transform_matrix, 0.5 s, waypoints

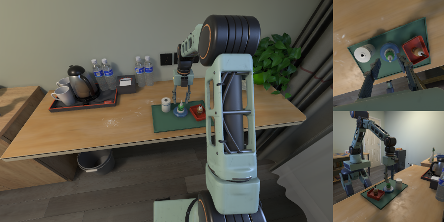R 600 9 113, 0 0 -100, 0 -100 0, 56. Camera 0 130 649, 69 -4 -72, -6 -100 0
matrix: 1.000 0.001 -0.003 0.600 0.001 -1.000 0.004 0.009 -0.003 -0.004 -1.000 0.113; gripper: 0.056

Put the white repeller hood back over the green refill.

matrix: 1.000 0.001 -0.003 0.630 0.001 -1.000 0.004 0.085 -0.003 -0.004 -1.000 0.130; gripper: 0.078
